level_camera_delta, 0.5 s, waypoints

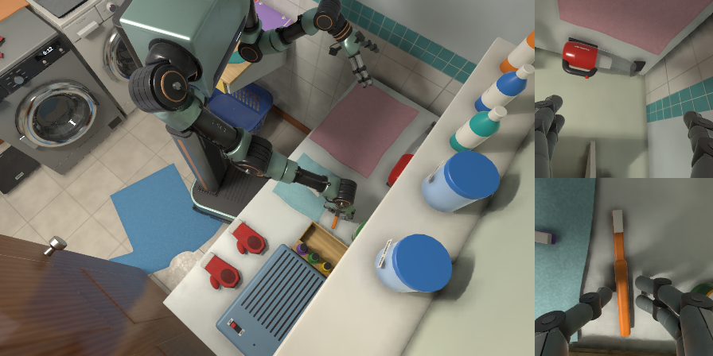R 274 1150 309, 13 99 -2, 91 -13 -39, 25, tips 0 -21 145, 12 20 146, -12 20 147. L 347 814 726, 72 64 -25, 33 0 95, 126, tips 0 75 145, 12 -74 147, -12 -74 147. Base. Camera 2033, 0 93 37, 100 0 0

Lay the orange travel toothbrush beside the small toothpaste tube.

R501503500500498501501t500500500i500501500m500501500 L500500500 B500499500
